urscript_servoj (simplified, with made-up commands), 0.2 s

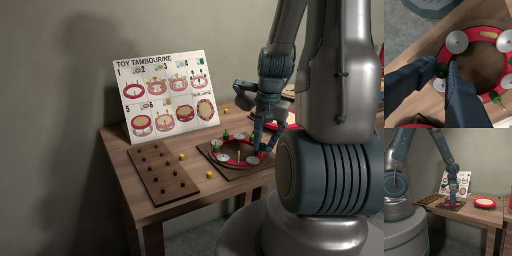R joints 18 17 135 7 27 20, 386 -99 54, 3 5 -100, 68 73 5, 18. Torso joints 45. Camera -230 273 491, 85 -23 -48, -27 -96 -1
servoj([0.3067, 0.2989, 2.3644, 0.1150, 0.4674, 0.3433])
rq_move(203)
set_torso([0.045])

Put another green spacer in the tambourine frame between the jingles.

servoj([0.3067, 0.3327, 2.3732, 0.1261, 0.4238, 0.3311])
rq_move(222)
